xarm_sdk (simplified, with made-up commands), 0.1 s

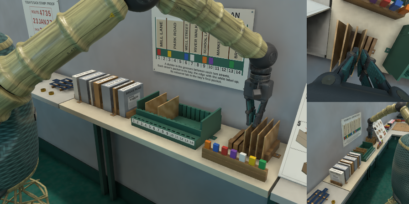R 918 -241 113, 0 1 -100, -51 86 1, 10. Base. Camera 294 -976 585, 30 87 -40, 94 -33 -3
arm.set_servo_cartesian([918.3, -241.0, 113.4, 179.7, 0.0, -149.0])
arm.set_gripper_position(76)
base.move(0.0, 0.0, 0.0)

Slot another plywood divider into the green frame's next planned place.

arm.set_servo_cartesian([917.8, -240.6, 103.9, 179.7, 0.1, -149.0])
base.move(-0.1, 0.0, 0.0)
